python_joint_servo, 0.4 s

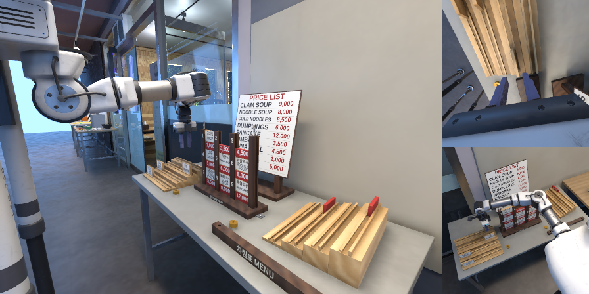R joints 6 98 -97 83 -82 84 -15, 725 333 203, 1 0 -100, 100 0 1, 31. Torso joints 656. Base. Camera 229 -631 391, 59 79 -18, 80 -60 -1
arm.servo_j([0.112, 1.707, -1.701, 1.444, -1.426, 1.459, -0.259])
arm.gripper.move(0.031)
torso.move(0.656)
base.move(0.000, 0.000, 0.000)

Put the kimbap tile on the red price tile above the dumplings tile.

arm.servo_j([0.102, 1.628, -1.770, 1.435, -1.495, 1.377, -0.253])
